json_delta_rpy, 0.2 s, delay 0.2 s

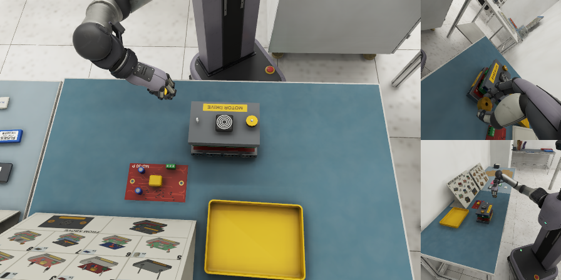R 319 -428 147, 1 0 -100, 66 75 0, 19, tips 14 24 104, 20 56 105, 5 54 105, -9 37 46. Base. Camera 717 -472 775, -34 13 -93, 47 88 -5

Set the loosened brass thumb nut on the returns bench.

{"arm": {"position": {"x": -18.1, "y": -10.3, "z": -31.0}, "rotation": {"roll": -0.3, "pitch": -0.4, "yaw": -18.5}, "grip": 0.05}}
